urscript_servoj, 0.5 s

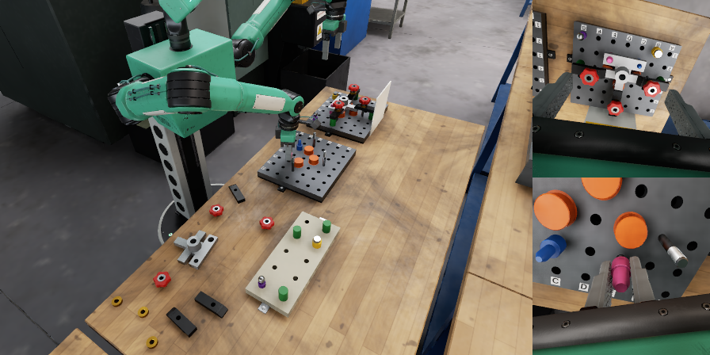R joints 116 4 -117 102 -67 62 52, 481 69 59, 0 0 -100, 56 -83 0, 21. L joints 12 114 10 117 122 -97 39, 387 453 285, 0 -1 -100, -18 98 -1, 110. Torso joints 569. Base. Camera 1070 -684 824, -50 54 -67, 75 66 -4
servoj([2.0244, 0.0729, -2.0500, 1.7804, -1.1723, 1.0790, 0.9067]) # right
rq_move(207) # right
servoj([0.2089, 1.9956, 0.1689, 2.0449, 2.1266, -1.7002, 0.6832]) # left
rq_move(0) # left
set_torso([0.569])
set_base([0.000, 0.000, 0.0000])

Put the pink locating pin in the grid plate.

servoj([2.0020, 0.0630, -2.0691, 1.7801, -1.1981, 1.0558, 0.9196]) # right
rq_move(255) # right
